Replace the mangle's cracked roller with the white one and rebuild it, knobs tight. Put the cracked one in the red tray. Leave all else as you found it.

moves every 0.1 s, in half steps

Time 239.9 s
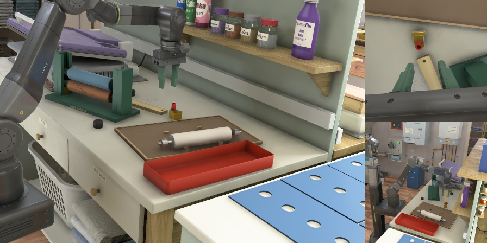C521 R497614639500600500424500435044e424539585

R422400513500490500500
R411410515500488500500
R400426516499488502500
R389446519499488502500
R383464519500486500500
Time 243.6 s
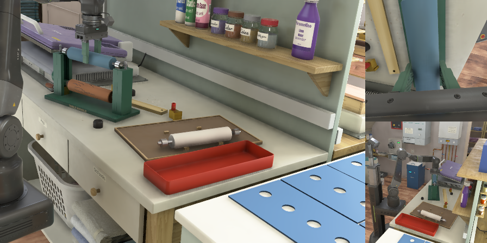C521 R432600651500600500443500418043e392526569

R501404496
R506408494500506500500
R533430477500524500500
R562458459500542500500
R582482447500554500500
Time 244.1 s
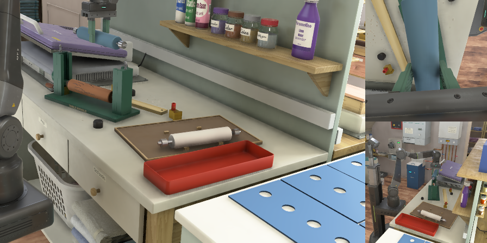C521 R440583645499600500427500432043e393525566

R589494440501560498500
R591502439501564498500
R591504439500564500500
R591508439500564500500
R591512439498564499500
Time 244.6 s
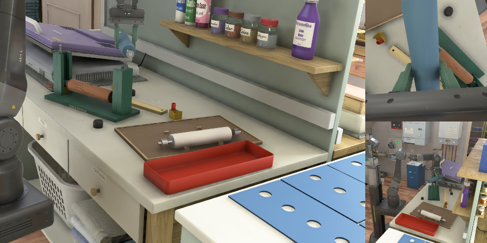C521 R465585630499600500401499484043e399525564

R591520439498564499500
R591528441500562500500
R591536439501562498500
R591546439499564497500
R589556438498564499500
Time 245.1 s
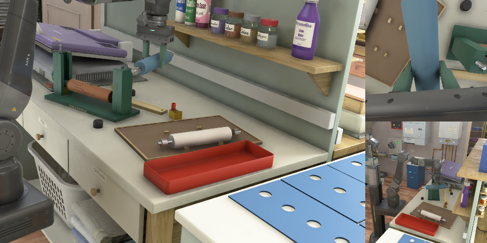C521 R490595614500600500409500542043e410528566

R589564440500562500500
R588570442501560498500
R587572444499558497500
R580576448498554499500
R569578455500548500500
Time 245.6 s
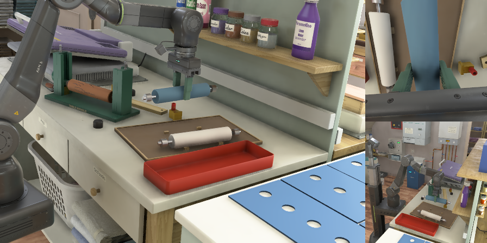C521 R513615599499600500444500583043e426534568

R541568471500530500500
R514550488501512498500
R501524498
R497506501
R497498501500500500500
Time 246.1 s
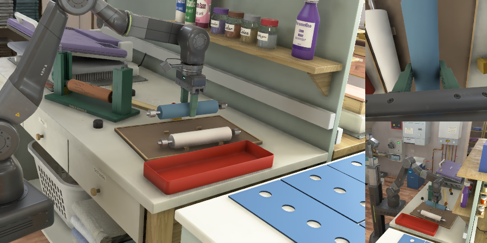C521 R517625596500600500452500588043e433537569

hold
R496498499
R496512501
R497530501
R497546501
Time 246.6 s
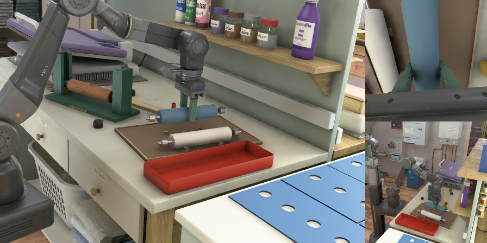C521 R517630597500600500452500588043e434538570

R497550501
R496540501
R498528499
R498516499
R498508499
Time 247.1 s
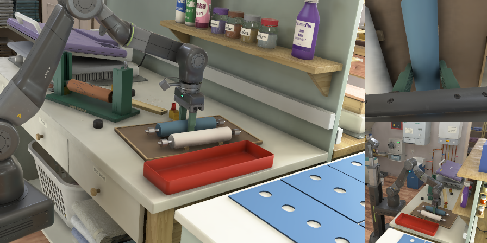C521 R517640597500600500452500588043e437540571

hold
hold
R498500499500500500521
hold
hold
hold
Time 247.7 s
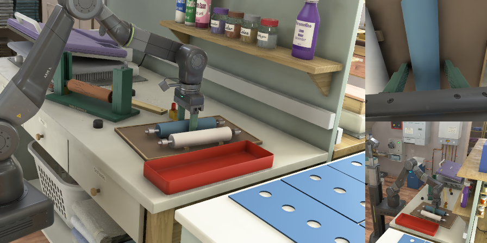C521 R517640597500600500452500588064e437540572

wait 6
R496498501
hold
hold
hold
R498478499
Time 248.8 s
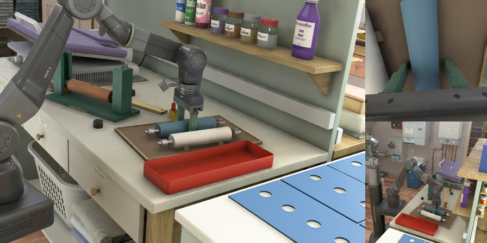C521 R516640597500600500452500588064e437540572

R496452501
R488420505500494500500
R477398514500484500500
R456394526500468500500
R440400537500454500500
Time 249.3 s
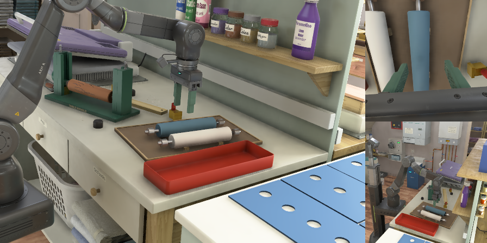C521 R512619600500600500441500581064e428535569

R429406544500446500500
R424410547500444500500
R418420551500440500500
R413430554499438502500
R406444558499436502500
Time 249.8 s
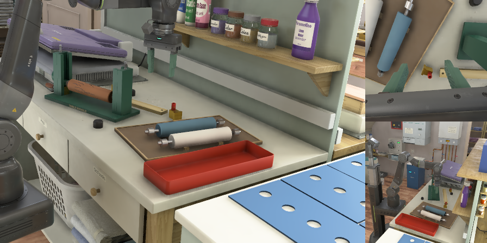C521 R491597613500600500408500540064e412528566

R401458560500432500500
R398472564500432500500
R395484565500432500500
R394492567501432503500
R394492567501432503500
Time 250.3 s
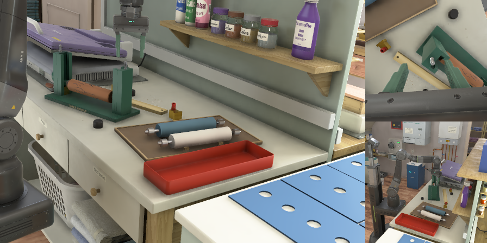C521 R464590630500600500403500478064e399525564

R395494565500432500500
R395494565500432500500
R395496565501432503500
R403504561501436503500
R430532542502454501500
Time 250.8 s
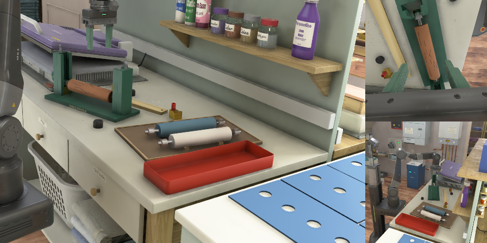C521 R436589648500600499434500425064e393525567

R461562523502474501500
R485580508
R497586501
R501588498500500500500
R501588498
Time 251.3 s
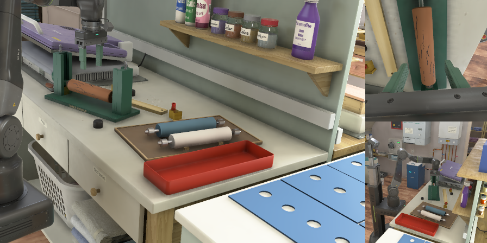C521 R431610651500600500444500417064e392526571

R501588498
R501584498
R499570497
R499554497
R501532498
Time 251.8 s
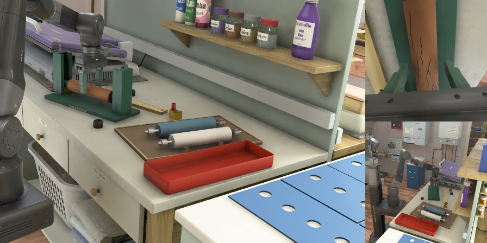C521 R431630651500600500444500417064e394528578

R501516498500500500460
R501504498500500500460
R499500497500500500460
R499498497502500501460
R499498497502500501490
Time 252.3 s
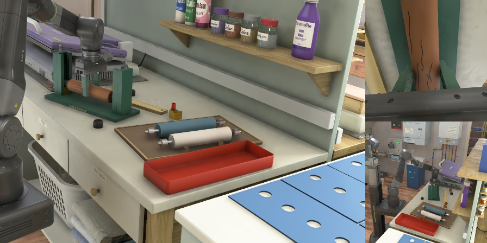C521 R431633651500600500444500417043e395529579

R499498497500500500490
R499498497499500502490
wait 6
R501498496
hold
hold
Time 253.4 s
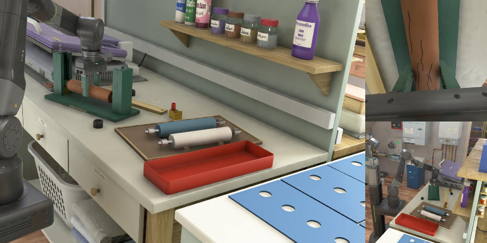C521 R431633651500600499444499417043e395529579

R499476496
R499450496
R501422498
R501408498
R501400498501500498500
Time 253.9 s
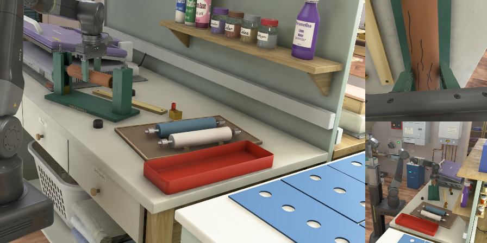C521 R431616651499600500444499417043e393527573

R501402498
R501404498
R499406497
R499404497
R504408495500502500500
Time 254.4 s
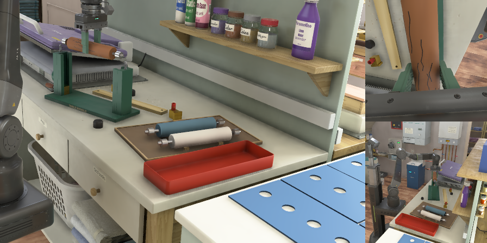C521 R431591651500600500444500417043e392525568

R523426474500514500500
R544448447500528500500
R565472422500540500500
R578492408500548500500
R584502401500550500500
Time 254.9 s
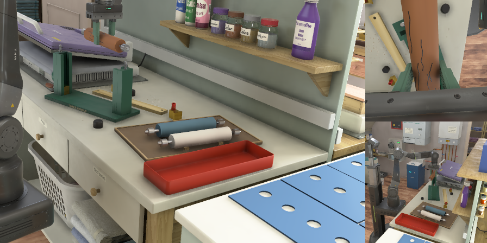C521 R446583634499600500420499440043e392524560

R585504399500552500500
R583506399499552497500
R583510401499550497500
R583514401498548499500
R584518403500548500500
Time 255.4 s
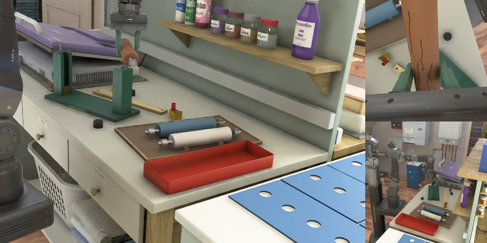C521 R469586608499600500402499482043e394523553

R584524403500548500500
R581528404498546499500
R581534404499544497500
R581538406499542497500
R581540406498542499500
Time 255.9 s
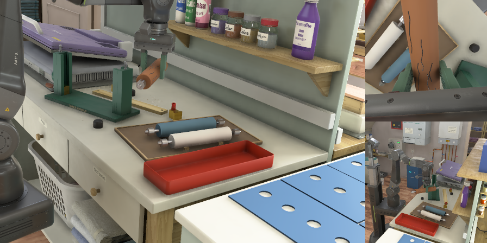C521 R491595583500600500403500523043e402524553

R580542408498542499500
R580542408498540499500
R578542408498540499500
R578542408500542500500
R578542408501542498500
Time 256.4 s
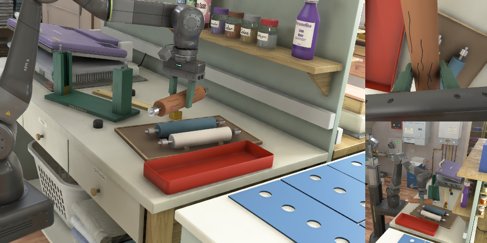C521 R512607558499600501419499558043e420528553

R578542408499540497500
R578544409498540499500
R574550415498538499500
R564554426499534497500
R538552453499522497500
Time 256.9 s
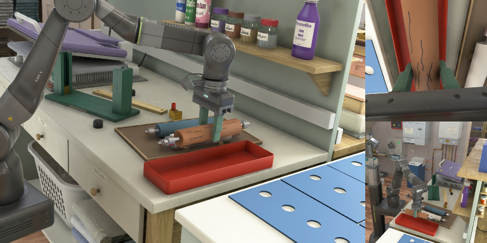C521 R531621536500600500443500582043e440538547

R515544480
R503526497500502500500
hold
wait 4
R495496503
hold
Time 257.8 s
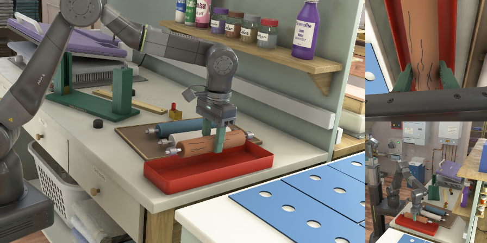C521 R532626535499600500444500583043e444540546

hold
hold
R497514501
R497532501
R498546499500498500500
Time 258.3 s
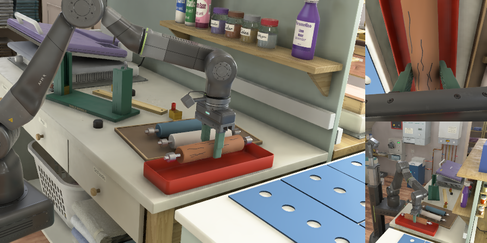C521 R532631536499600500444500583043e445541547

R498548499
R498542499
R498528499
R496516499
R496506501
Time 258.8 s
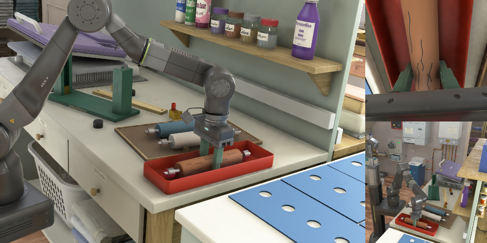C521 R532641535499600500443500582043e449543547

R497500501
hold
hold
R498500499501500498521
hold
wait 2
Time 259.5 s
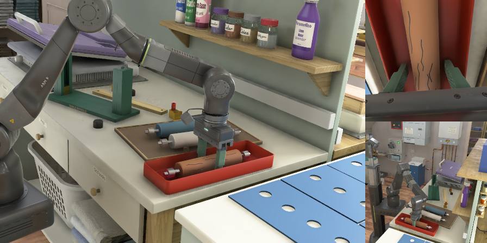C521 R532641535500600500443500582064e449543547

hold
hold
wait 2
R497478501
R497454501
R497424503
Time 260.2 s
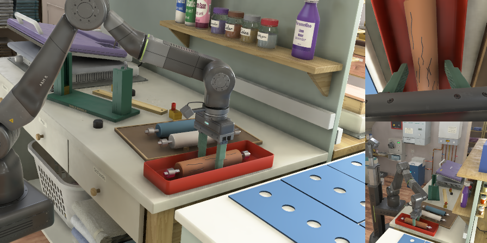C521 R532635535500600500443500582064e447542547

R497406510
R498408539500502500500
R497426575500504500500
R497446600500506500500
R496460610500508500500
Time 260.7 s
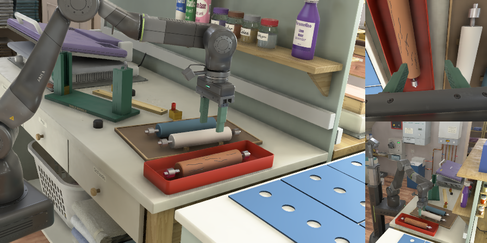C521 R532616552500600500446500584064e441538552

R497468613500506500500
R495472612500506500500
R497494602500506500500
R495518587502506501500
R496532551
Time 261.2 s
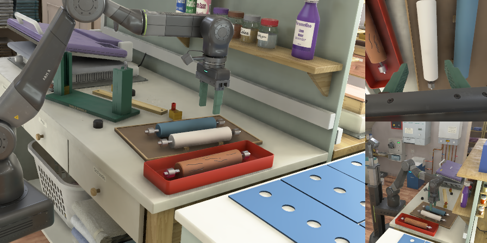C521 R531614579500600500451500587064e441540563

R496534520
R497522503
R498508499
hold
hold
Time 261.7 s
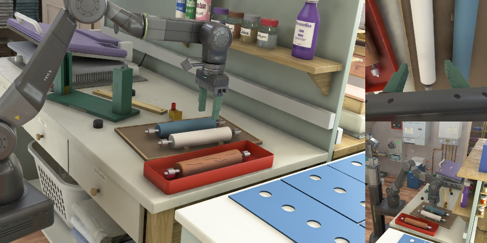C521 R531619579500600500451500587064e442541564

R489520494
R482542490
R478562489
R480570489498502499500
R485568493
